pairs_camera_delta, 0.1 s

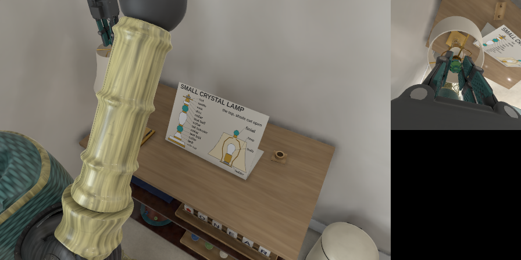R -295 -322 965, 2 71 71, 94 22 -25, 23. Base. Camera 943, -3 -70 -71

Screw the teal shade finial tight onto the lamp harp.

position x=+0 y=+2 z=+2 rotation rx=+0.3 ry=-0.1 rz=+0.1 grip=-8 | base forward=+0 left=+0 turn_left=+0.0
